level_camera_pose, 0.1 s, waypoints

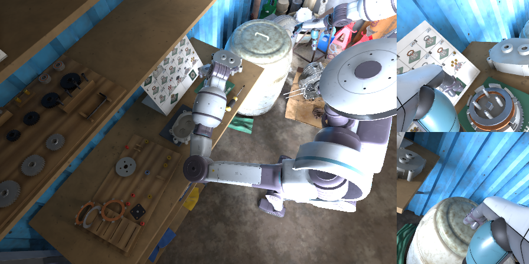R 566 1033 1074, 1 100 0, -68 0 73, 119, tips 21 -14 152, 30 130 154, 6 130 155. L 8 1062 815, -1 100 1, 50 1 -86, 119, tips 21 13 152, 33 -130 153, 9 -130 155. Base. Camera 1185, -5 90 43, 100 5 0
R642758518501600500432500573119t500500500i500500500m500500500 L502765454499600501550501414119t500500500i500500500m500500500 B500500500

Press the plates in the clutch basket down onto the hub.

L502765454499600500550501414119 B499500500
